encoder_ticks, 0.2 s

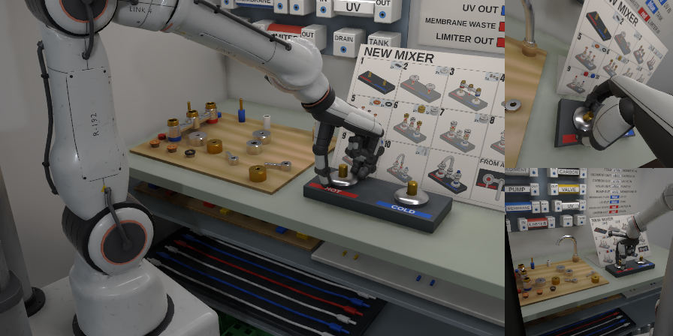R joints 6 -6 126 -19 28 12, 570 -54 51, 0 1 -100, 96 -26 0, 59, tips 22 24 177, 34 103 178, 9 104 178, -15 61 79, -31 60 72. Torso joints 387. Base. Camera -274 -738 587, 59 68 -43, 74 -67 -4
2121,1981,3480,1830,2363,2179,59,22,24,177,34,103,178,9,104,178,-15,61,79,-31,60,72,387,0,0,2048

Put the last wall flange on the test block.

2121,1981,3480,1830,2363,2179,44,23,32,176,33,99,178,9,101,177,-15,62,79,-30,59,73,387,0,0,2048
